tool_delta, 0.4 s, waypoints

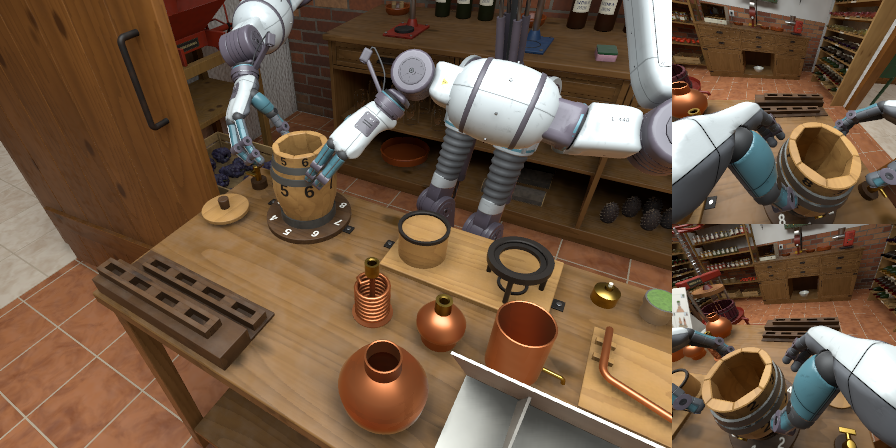R -177 475 865, 54 79 -30, -58 9 -81, 85, tips 14 4 152, 30 113 154, 6 107 154. L -50 479 783, -50 79 36, 48 -9 87, 88, tips 13 -3 152, 29 -114 154, 6 -108 154. Base. Camera 654, -4 64 77, 100 6 0

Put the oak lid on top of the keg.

R433477476501470498507t506498501i500502500m500507500 L545495470490490518492t508495501i501507500m499505500 B500500500
